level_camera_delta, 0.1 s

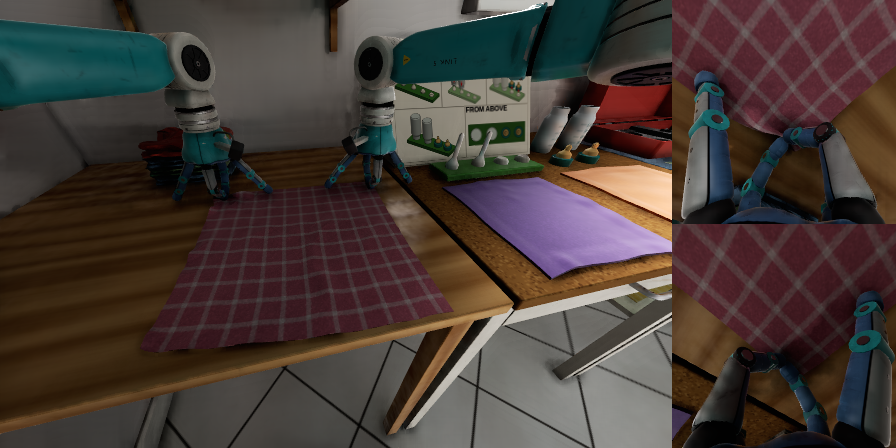R 73 226 440, 0 100 0, -16 0 99, 0, tips 0 -7 118, 90 0 113, 0 4 115, -88 0 116. L -222 225 392, 0 100 0, 16 0 -99, 0, tips 0 8 118, 86 0 117, 0 -3 115, -87 0 116. Base. Head -11 37. Camera 996, 0 61 80, 100 0 0

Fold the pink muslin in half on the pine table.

R501500497500500500505t500495506i506500495m500508508r491500493 L500501497t500496499i500500500m500504499r500500501 B500500500
